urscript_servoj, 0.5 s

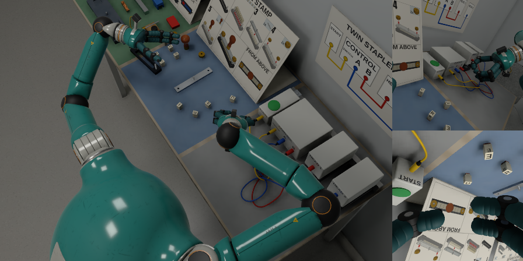R joints 126 49 -74 122 -117 69 160, 494 79 141, 52 44 -73, -63 78 2, 24, tips 0 -21 129, 12 20 131, -12 20 131. L joints 29 62 46 100 -48 79 -113, 463 375 252, 45 -89 -7, -81 -44 39, 126, tips 0 75 145, 12 -74 147, -12 -74 147. Torso joints 342. Base. Camera 16 -400 1310, 26 40 -88, 76 -65 -7
servoj([2.1946, 0.8594, -1.2917, 2.1309, -2.0382, 1.2118, 2.7981]) # right
rq_move(206) # right
set_thumb([0.000, -0.021, 0.129]) # right
set_index([0.012, 0.020, 0.131]) # right
set_middle([-0.012, 0.020, 0.131]) # right
servoj([0.5052, 1.0868, 0.8008, 1.7416, -0.8330, 1.3779, -1.9671]) # left
rq_move(0) # left
set_thumb([0.000, 0.075, 0.145]) # left
set_index([0.012, -0.074, 0.147]) # left
set_middle([-0.012, -0.074, 0.147]) # left
set_torso([0.342])
set_base([0.000, 0.000, 0.0000])

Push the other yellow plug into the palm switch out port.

servoj([2.1855, 0.8694, -1.2923, 2.1613, -2.0835, 1.1999, 2.7903]) # right
set_middle([-0.012, 0.021, 0.130]) # right
